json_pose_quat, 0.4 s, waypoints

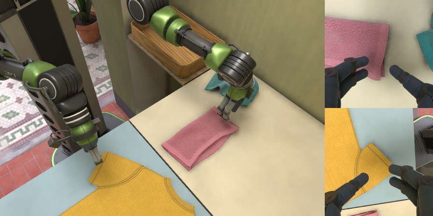R 330 -228 113, 0 0 -100, -91 42 0, 33, tips 0 -26 145, 12 24 147, -12 24 146. L 585 158 57, -4 -13 -99, 28 95 -13, 34, tips 0 26 145, 12 -25 146, -12 -25 146. Base. Camera 683 -412 776, -33 51 -79, 84 54 0
{"right": {"position": [0.330, -0.228, 0.113], "rotation": [0.000, 0.538, -0.843, 0.002], "gripper": 0.033, "thumb": [0.000, -0.026, 0.145], "index": [0.012, 0.024, 0.147], "middle": [-0.012, 0.024, 0.146]}, "left": {"position": [0.585, 0.158, 0.057], "rotation": [0.009, -0.143, -0.988, 0.065], "gripper": 0.034, "thumb": [0.000, 0.026, 0.145], "index": [0.012, -0.025, 0.146], "middle": [-0.012, -0.025, 0.146]}, "base": [0.000, 0.000, 0.000]}

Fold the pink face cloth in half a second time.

{"right": {"position": [0.331, -0.228, 0.113], "thumb": [0.000, -0.025, 0.145], "index": [0.012, 0.024, 0.146]}, "left": {"position": [0.578, 0.158, 0.058], "rotation": [0.014, -0.145, -0.986, 0.081], "gripper": 0.035}}
